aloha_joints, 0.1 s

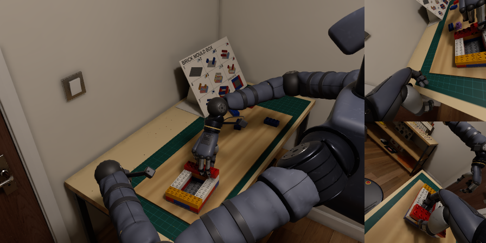R joints 69 21 -85 89 95 -58 -43, 458 54 84, -2 -1 -100, -23 97 0, 25, tips 15 24 124, 23 64 125, 5 64 125, -10 43 56, -22 42 51. L joints 46 64 -50 91 86 -54 -24, 560 342 106, 0 0 -100, -76 65 0, 42, tips 15 -18 124, 23 -75 125, 7 -75 125, -10 -40 66, -21 -39 60. Torso joints 765. Camera -77 727 852, 58 -60 -55, -73 -68 -4
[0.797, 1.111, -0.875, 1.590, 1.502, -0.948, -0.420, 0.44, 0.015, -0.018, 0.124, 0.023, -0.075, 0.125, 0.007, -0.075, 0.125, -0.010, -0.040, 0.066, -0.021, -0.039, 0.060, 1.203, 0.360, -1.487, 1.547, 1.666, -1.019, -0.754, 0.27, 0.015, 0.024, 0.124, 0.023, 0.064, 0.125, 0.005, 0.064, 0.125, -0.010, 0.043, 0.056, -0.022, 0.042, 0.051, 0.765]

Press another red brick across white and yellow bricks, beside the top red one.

[0.797, 1.110, -0.875, 1.589, 1.502, -0.949, -0.420, 0.44, 0.015, -0.018, 0.124, 0.023, -0.075, 0.125, 0.007, -0.076, 0.124, -0.010, -0.040, 0.065, -0.021, -0.039, 0.060, 1.195, 0.356, -1.496, 1.536, 1.664, -1.007, -0.765, 0.11, 0.017, 0.055, 0.113, 0.021, 0.047, 0.120, 0.005, 0.049, 0.118, -0.010, 0.043, 0.056, -0.021, 0.042, 0.051, 0.765]
